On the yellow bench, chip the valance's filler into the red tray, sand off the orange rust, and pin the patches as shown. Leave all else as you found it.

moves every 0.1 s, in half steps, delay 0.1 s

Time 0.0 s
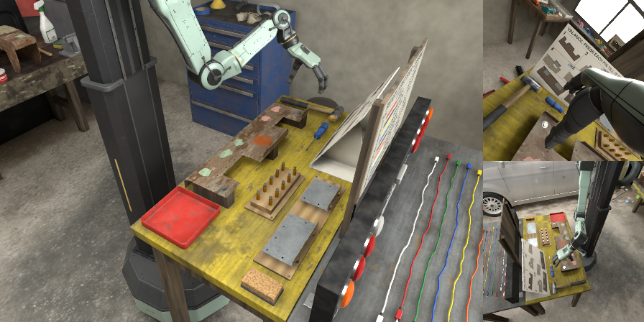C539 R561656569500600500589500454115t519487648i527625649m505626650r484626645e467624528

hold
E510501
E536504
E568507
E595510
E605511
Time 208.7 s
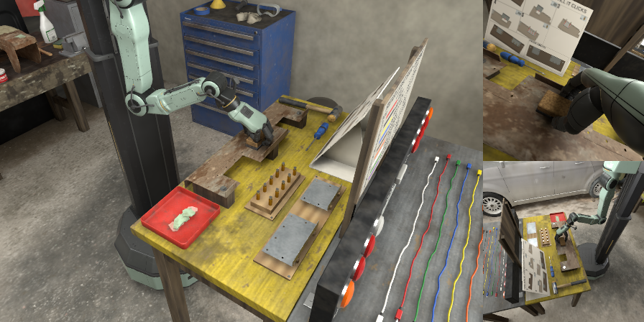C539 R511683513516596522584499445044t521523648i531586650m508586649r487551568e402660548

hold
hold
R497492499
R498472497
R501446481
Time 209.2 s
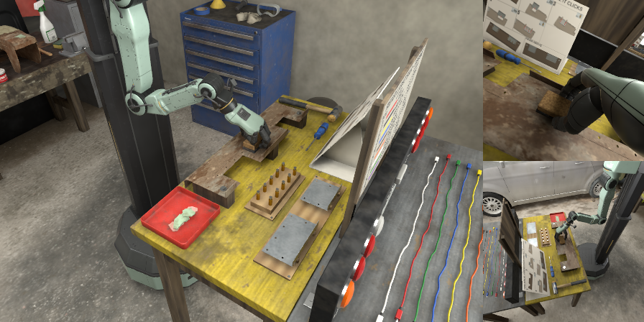C539 R509682511515597522584500445044t520523648i531586650m508586650r487551568e402660548

R500436463500502500500
R497458451500514500500
R496486440501528502500
R496498421501536502500
R495500404498536501500
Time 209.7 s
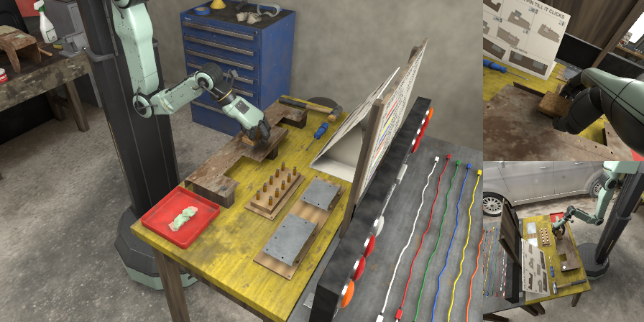C539 R509671500517596521577500436044t519523648i531586650m508586650r487551568e410661544

R495500395498536501500
R495500395498536501500
R493500396498536501500
R495500395497538499500
R496498396497538499500
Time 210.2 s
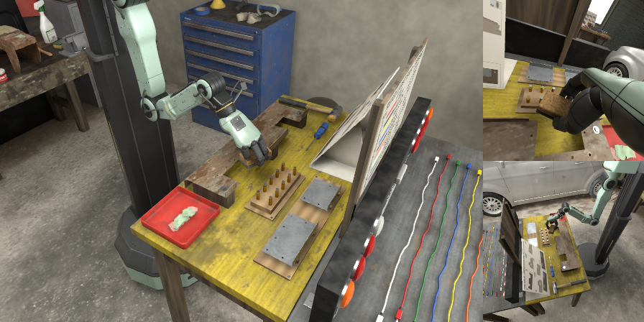C539 R507671472522596514551501414044t519523648i531586650m508586650r487551568e419661537

R495498395498536501500
R495500395498536501500
R496500396498536501500
R495498395497538502500
R496498396496538500500
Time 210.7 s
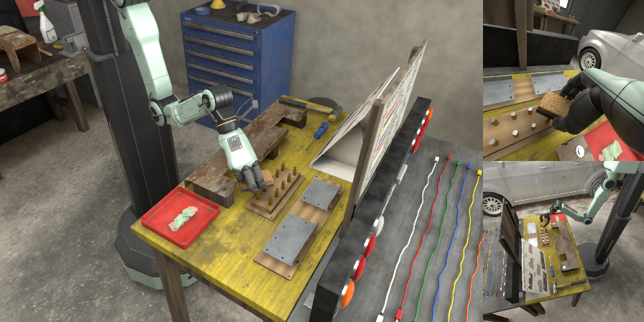C539 R506671442526596506518501402044t519523648i531586650m508586650r487551568e430658524

R496500396497536499500
R496500396498536501500
R495498395498538501500
R498498395498538501500
R497498395498536501500t503526494
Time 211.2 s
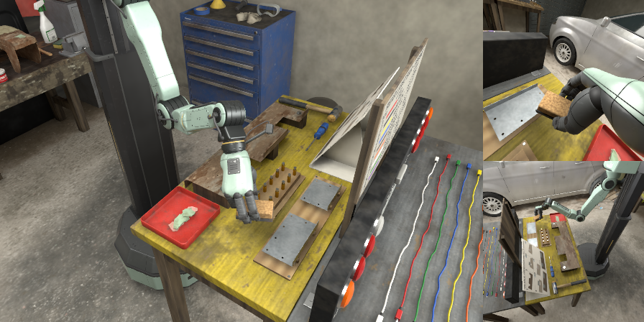C539 R504671413526597497483501402044t519523648i531586650m508586650r487551568e441650507

R496498396496536500500
R497498403496536500500
R499502413498534501500
R504522431498526501500
R510548448497514499500
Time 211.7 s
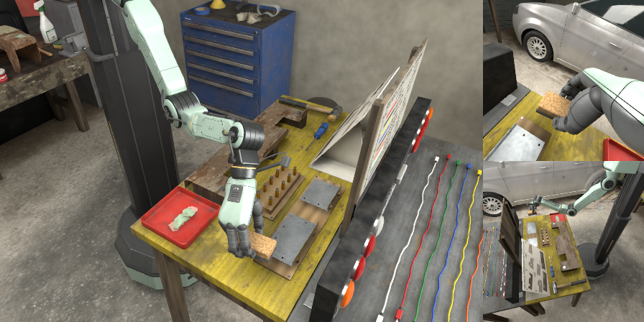C539 R503672385523597488451501413044t520523648i531586650m508586650r487551568e452636488

R513570470
R514578485
R516574491
R513564495
R508548498
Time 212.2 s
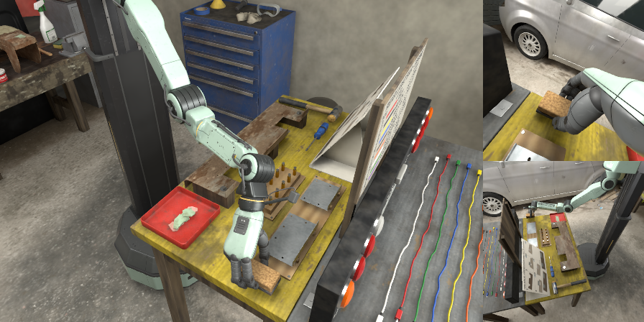C539 R506690376522597486445501416044t520523648i531586650m508586650r487551568e456627481

R505532501
R502514503
R501504502
hold
hold
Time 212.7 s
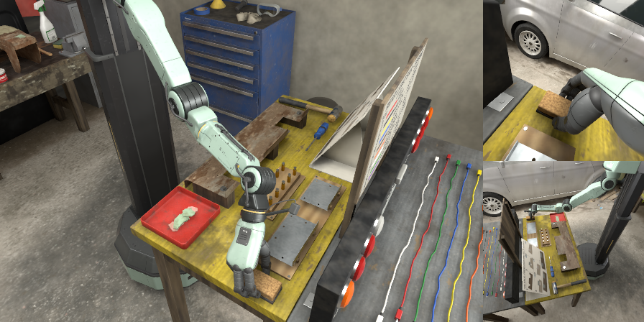C539 R507697376522596486445500416044t520523648i531586650m508586650r487551568e458625480

hold
Rt501513498i499493499m500494498
Rt500499500i500499500m500499500
Ri500501500m500501500
hold
Rt500501500i500501500m500501500
Rt500499500i500501500m500501500
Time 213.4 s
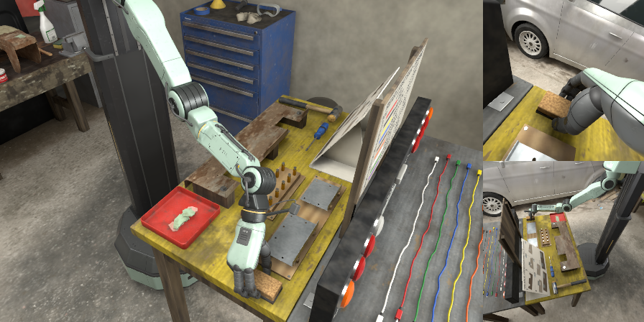C539 R507698376522596486445500416048t519521649i531588650m508588650r487551568e458625480

Rt500496500i500505500m500505500r500500501
Rt500492500i500509500m500510500r500498506
Rt500492500i500510500m500510500r500499506
Rt500495500r500499506
Rt500499500r500499506
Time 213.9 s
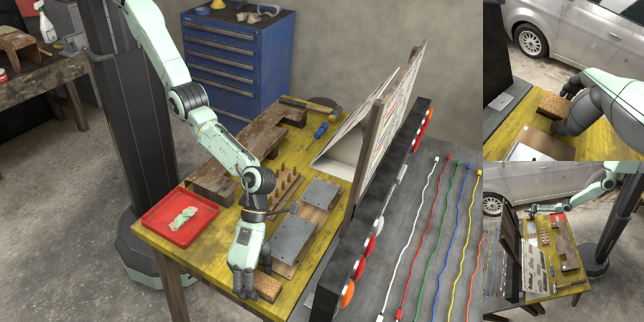C539 R507697376522596486445500416066t519513649i531598650m508598650r487550573e458625480

Rr500499505
Rr500499504
hold
hold
R500480500
R500458500
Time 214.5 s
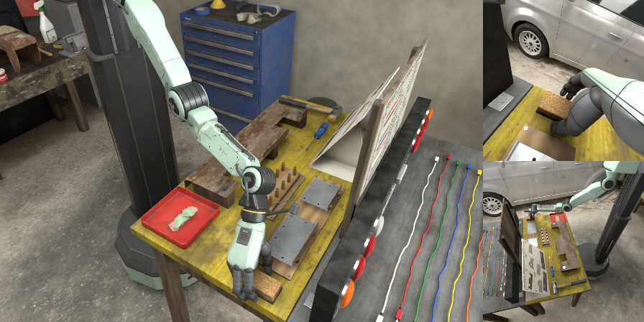C539 R507697376522596486445500416067t519513649i531599650m508599650r487548579e458625480

R500434500
R501418502501502502500
R511412515
R520420527501498502500t500502500i500499500m500499500
R522454531500484504500t500504500i500498500m500498500
